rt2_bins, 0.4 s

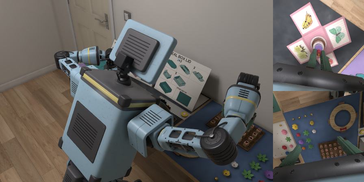R 378 -463 1127, 0 0 -100, 0 100 0, 110. L 352 434 890, -1 0 -100, -27 96 0, 13. Base. Camera -448 -772 1917, 51 60 -62, 75 -66 -3

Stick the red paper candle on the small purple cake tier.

0 128 128 128 128 128 128 0 128 128 111 128 128 128 231 128 128 128
